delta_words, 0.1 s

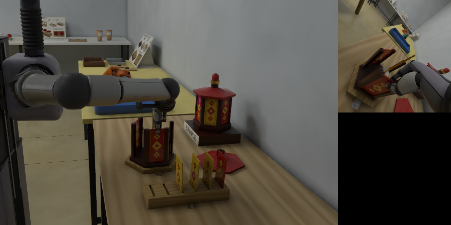R -26 413 1070, -3 100 8, -14 -8 99, 0, tips 12 28 104, 14 42 105, 5 37 57, -8 35 50. Base. Camera 564, 1 31 95, 100 -4 0

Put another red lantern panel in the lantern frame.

R right 1 up 25 near 1 open 3t500497500i499505501m500500499r500500500 B500500500
